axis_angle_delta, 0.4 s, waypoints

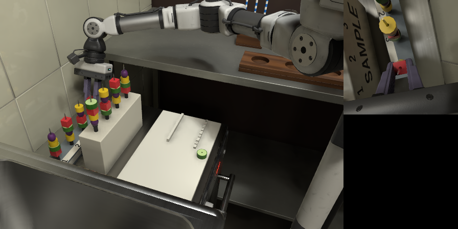R 826 207 113, -15 33 -93, 91 42 0, 21. Base. Camera 54 607 664, 57 -57 -59, -70 -71 1

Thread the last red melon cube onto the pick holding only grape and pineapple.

position: 0.0 0.0 -0.2; rotation: 0.31 0.93 -0.22 0.1; gripper: 3.2
base: 0.0 0.0 0.0
